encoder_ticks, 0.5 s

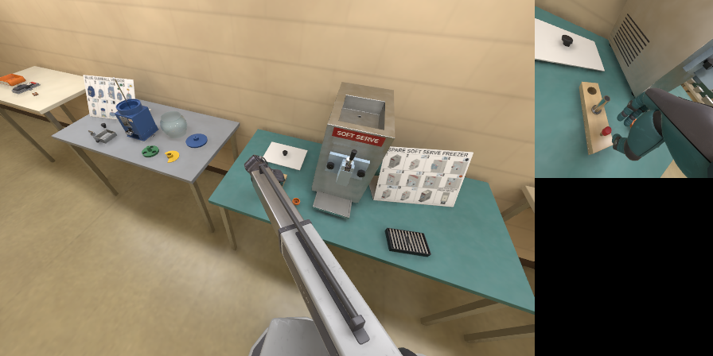R joints -41 77 293 -38 -78 97, 707 422 106, 0 1 -100, 67 -74 0, 24, tips 15 29 122, 24 68 123, 6 68 122, -8 31 78, -18 32 70. Torso joints 704. Base. Head 21 48. Camera 27 201 961, 62 24 -75, 36 -93 0
1585,2922,293,1619,1158,3150,24,15,29,122,24,68,123,6,68,122,-8,31,78,-18,32,70,704,0,0,2048,2289,2599

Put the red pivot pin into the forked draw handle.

1587,2893,312,1615,1183,3169,26,15,27,122,24,67,123,6,69,122,-8,32,78,-17,32,70,704,0,0,2048,2289,2599
